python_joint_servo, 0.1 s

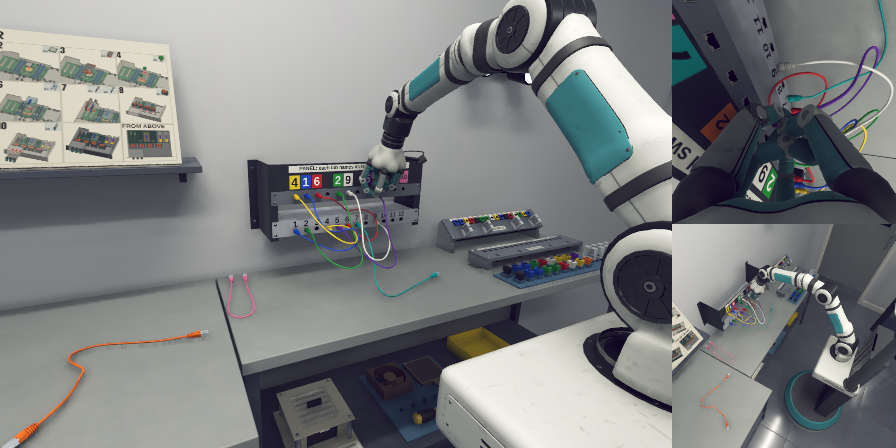R joints 7 36 71 5 53 -121, 781 -74 1119, 35 3 -94, -34 94 -10, 5, tips 0 0 141, -14 5 115, 4 13 139, -8 17 141, 20 7 90. Torso joints 703. Base. Camera -78 449 1308, 87 -40 -27, -41 -91 2
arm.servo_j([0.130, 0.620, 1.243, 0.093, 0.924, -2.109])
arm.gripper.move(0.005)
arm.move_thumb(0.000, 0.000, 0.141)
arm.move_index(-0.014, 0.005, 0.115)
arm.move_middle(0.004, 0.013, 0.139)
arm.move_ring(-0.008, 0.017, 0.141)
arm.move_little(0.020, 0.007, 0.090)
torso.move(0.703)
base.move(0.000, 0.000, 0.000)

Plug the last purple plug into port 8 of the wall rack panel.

arm.servo_j([0.126, 0.629, 1.229, 0.085, 0.927, -2.107])
arm.gripper.move(0.000)
arm.move_thumb(0.000, 0.015, 0.129)
arm.move_index(-0.019, 0.006, 0.107)
arm.move_middle(-0.001, -0.002, 0.128)
arm.move_ring(-0.002, 0.003, 0.132)
arm.move_little(0.020, 0.007, 0.093)
